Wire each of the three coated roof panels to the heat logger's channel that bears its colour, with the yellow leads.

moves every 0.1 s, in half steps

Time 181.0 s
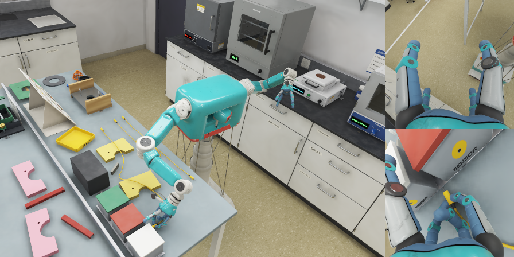C538 R484797449447571454554570546067t500402605i510500624m500483579r490500624e463752527 L677756662482562423409460489126t500573623i573500623m500427623r427500623e653774741

R488498491
R480498480
R476500479
R477500480
R482500484
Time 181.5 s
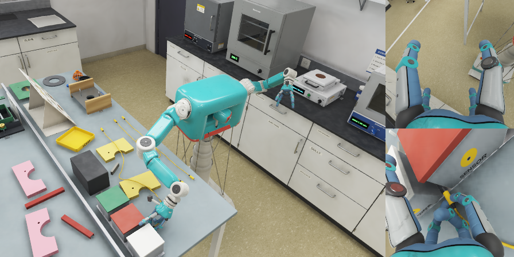C538 R479797444447571454554570546067t500402605i510500624m500483579r490500624e464752527 L677756662482562423409460489126t500573623i573500623m500427623r427500623e653774741

R489498489
R493500495
R497500500
hold
hold
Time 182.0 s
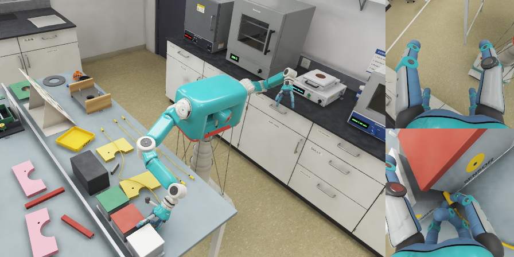C538 R478797443447571454554570546067t500402605i510500624m500483579r490500624e464752527 L677756662482562423409460489126t500573623i573500623m500427623r427500623e653774741

hold
hold
hold
Ri503500500r497500500
Ri505500500r495500500
Ri505500500r495500500
